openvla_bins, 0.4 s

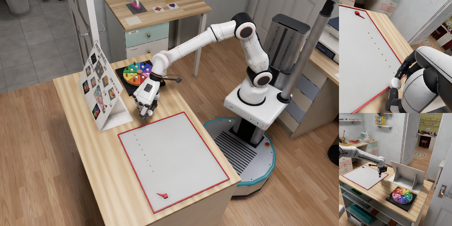R -110 6 1550, -8 68 73, -54 59 -61, 12, tips 25 42 154, 25 87 156, 9 64 89, -14 61 79, -31 59 72. Base. Camera 1267, 5 -66 -75

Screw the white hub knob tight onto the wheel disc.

112 71 176 130 118 117 0 128 128 128 128 128 128 128 128 128 128 128 128 128 128 128 128 128 128
